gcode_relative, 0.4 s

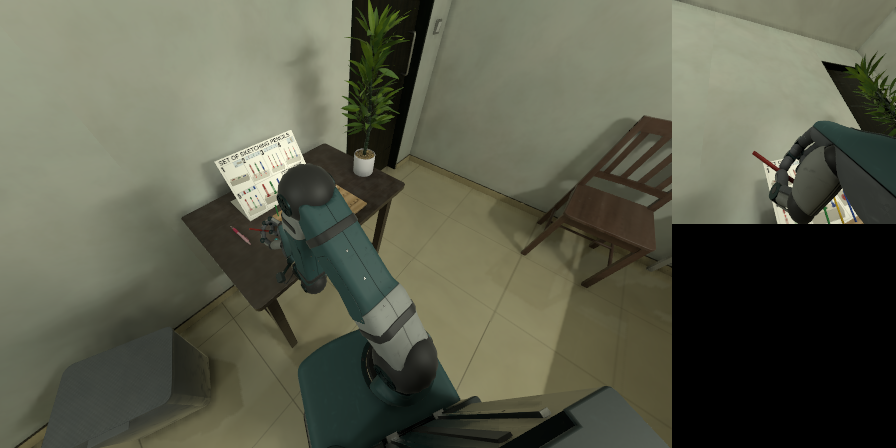R 526 225 180, 64 75 -12, 61 -41 67, 0, tips 18 38 106, 19 53 107, 7 45 65. Base. Camera 14 148 728, 62 -21 -75, -32 -95 0

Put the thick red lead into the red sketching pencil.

G91 G1 X23.2 Y-45.5 Z13.0 A14.6 B5.5 C-0.1 S0.2
